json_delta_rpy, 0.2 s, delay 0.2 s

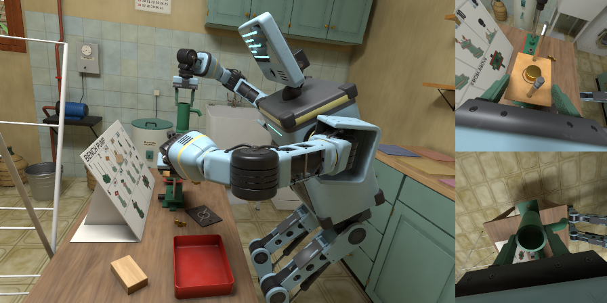R 501 -354 321, 0 0 -100, -100 0 0, 58. L 521 16 138, -1 -75 -67, -100 1 0, 85. Base. Camera 512 928 537, -18 -93 -32, -98 15 11

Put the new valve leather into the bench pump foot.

{"right": {"grip": 0.43}, "left": {"position": {"x": 0.0, "y": -0.1, "z": -25.5}, "grip": 0.68}}
